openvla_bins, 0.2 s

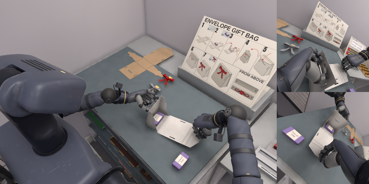R 274 192 886, 14 71 69, -80 -33 51, 0, tips 16 41 123, 22 52 125, 5 53 125, -12 49 122, -28 51 109. L 80 64 949, 78 61 -15, -59 62 -52, 14, tips 17 -26 106, 18 -67 107, 7 -44 74, -10 -40 66, -22 -39 59. Base. Camera 1652, -7 -69 -72

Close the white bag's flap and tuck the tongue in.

117 103 110 128 128 128 0 128 128 128 128 128 128 128 128 128 128 128 128 128 128 128 128 128 128 128 128 128 37 128 128 128 128 128 128 128 128 128 128 128 128 128 128 128 128 128 128
